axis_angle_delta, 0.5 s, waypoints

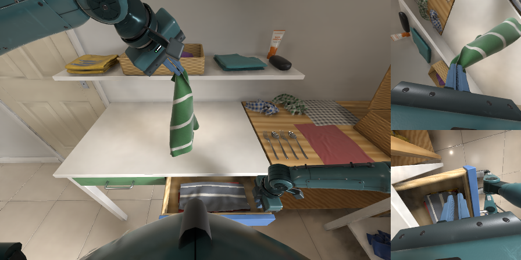R 319 -253 812, 0 -1 -100, -100 -1 0, 10. L 493 47 1271, 62 -35 -70, -29 74 -61, 3. Base. Head 0 43. Camera 112 0 1403, 73 0 -68, 0 -100 0

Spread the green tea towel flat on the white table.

right position: -0.1 -0.4 -3.8; rotation: -0.08 1.00 -0.02 0.2
left position: 0.0 0.0 0.0; rotation: -0.96 -0.22 0.20 0.1; gripper: 0.0
base: 0.0 0.0 0.0
head: 0.1 -0.2
